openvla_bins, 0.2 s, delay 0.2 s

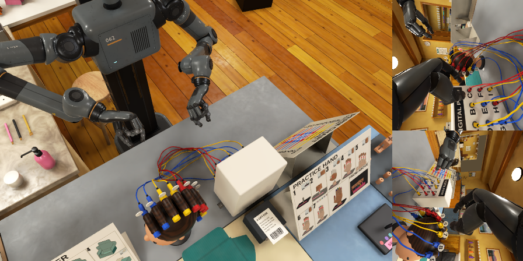R -198 34 946, 42 88 20, 90 -44 2, 12, tips 17 26 124, 25 66 125, 6 44 75, -13 40 67. L 32 -38 1136, 45 87 22, 68 -49 54, 12, tips 17 -26 124, 25 -66 125, 6 -44 75, -13 -40 67. Camera 1196, -1 -54 -84

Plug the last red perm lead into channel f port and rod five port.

done
